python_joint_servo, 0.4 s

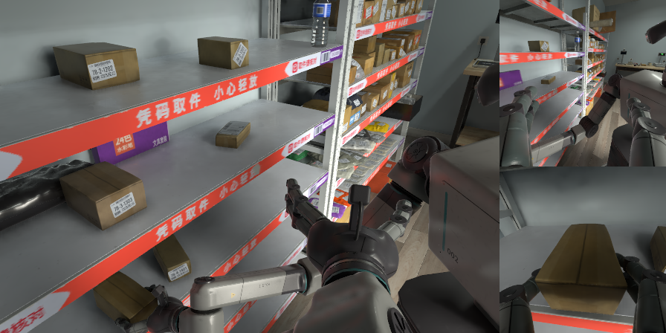R joints 48 -6 -15 68 123 61 -26, 845 -213 57, 76 -58 -30, -61 -80 0, 80, tips 0 -48 145, 12 50 147, -12 48 147. L joints 65 22 -17 100 -56 86 -130, 456 58 519, -34 -94 -7, -94 34 -3, 126, tips 0 75 145, 12 -74 147, -12 -74 147. Torso joints 169. Camera 638 420 774, -12 -88 -46, -99 14 -1
right.servo_j([0.841, -0.103, -0.261, 1.182, 2.140, 1.065, -0.453])
right.gripper.move(0.080)
right.move_thumb(0.000, -0.048, 0.145)
right.move_index(0.012, 0.050, 0.147)
right.move_middle(-0.012, 0.048, 0.147)
left.servo_j([1.142, 0.377, -0.294, 1.748, -0.985, 1.497, -2.262])
left.gripper.move(0.126)
left.move_thumb(0.000, 0.075, 0.145)
left.move_index(0.012, -0.074, 0.147)
left.move_middle(-0.012, -0.074, 0.147)
torso.move(0.169)

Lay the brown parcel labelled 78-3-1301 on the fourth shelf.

right.servo_j([0.887, -0.105, -0.243, 1.108, 2.127, 1.049, -0.426])
right.gripper.move(0.065)
right.move_thumb(0.000, -0.016, 0.140)
right.move_index(0.012, 0.016, 0.142)
right.move_middle(-0.012, 0.017, 0.142)
left.servo_j([1.142, 0.377, -0.294, 1.749, -0.985, 1.497, -2.261])
